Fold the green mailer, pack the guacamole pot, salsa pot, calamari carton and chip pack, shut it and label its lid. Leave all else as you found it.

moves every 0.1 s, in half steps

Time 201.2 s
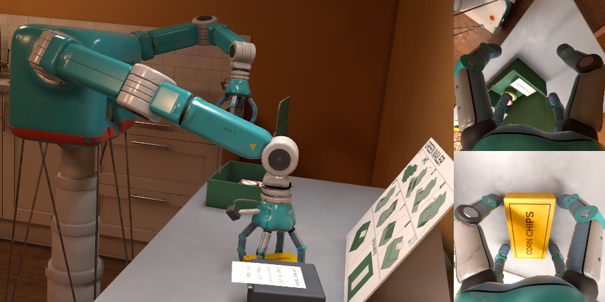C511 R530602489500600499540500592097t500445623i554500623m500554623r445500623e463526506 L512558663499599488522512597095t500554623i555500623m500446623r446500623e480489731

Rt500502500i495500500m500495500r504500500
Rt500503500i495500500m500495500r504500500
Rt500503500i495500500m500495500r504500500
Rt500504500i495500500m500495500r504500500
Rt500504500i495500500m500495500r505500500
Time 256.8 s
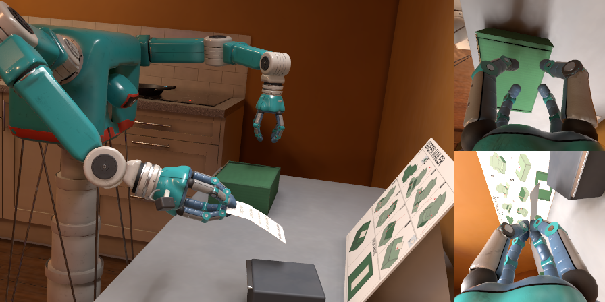C511 R506567466597524505479566572000t500494624i507500623m500507623r493500623e403504477 L536563627500600500572499569042t500528623i528500623m500472623r472500623e493505685

R501494615500502500500i486497492m499487493
R503494623502504501500i486497492m499487492
R505494631i486497492m499487492
R506494639499504502500i486497492m499487492
R507494644499504502500i486497492m499487493e551528500
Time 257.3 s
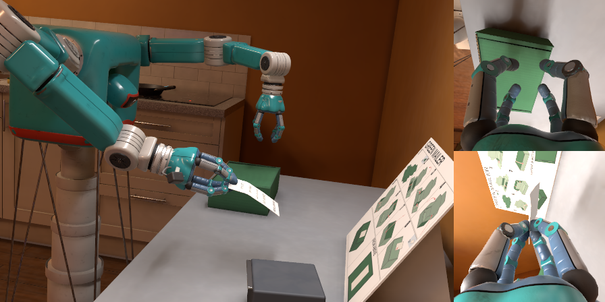C511 R508566502597525502481566573000t500494624i507500623m500507623r493500623e406505477 L536563627500600500572499569042t500528623i528500623m500472623r472500623e493505685

R508496647501504503500i486497492m499487493
R509496650501504503500i486497492m499487493
R508498647501504503500i486497492m499487493
R509496645501504503500i486497492m499487493e619572538
R509496645501504503500i486496492m499487493e629574561
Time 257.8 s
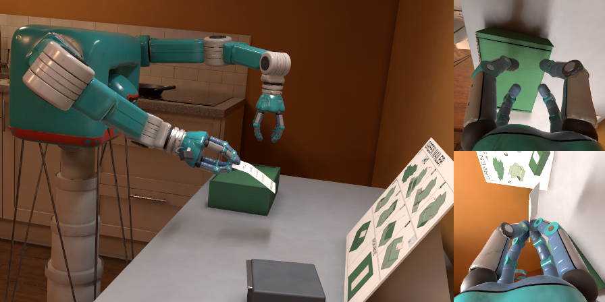C511 R510566542596528499482565574000t500494624i507500623m500507624r493500623e431521482 L536563627500600500572499569042t500528623i528500623m500472623r472500623e493506685

R508496642501504503500i486496492m499487492e627576583
R507496637501504503500i486496492m499487492e617572600
R508494631501504503500i487496492m499487492e604560611
R507496625501504503500i487496492m498488493e589550616
R507496614500504504500i487496492m498488493
